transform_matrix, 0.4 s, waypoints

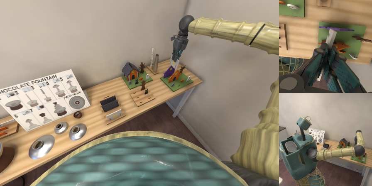R 818 -292 255, 0 1 -100, 29 -96 -1, 5. Base. Head -1 51. Camera 126 -2 696, 63 -1 -78, -2 -100 0
matrix: 0.956 0.294 -0.004 0.818 0.294 -0.956 0.012 -0.292 0.000 -0.012 -1.000 0.255; gripper: 0.005
base: 0.000 0.000 0.000
head: -0.016 0.895

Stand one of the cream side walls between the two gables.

matrix: 0.888 0.460 -0.002 0.865 0.460 -0.888 0.002 -0.357 -0.001 -0.003 -1.000 0.224; gripper: 0.000
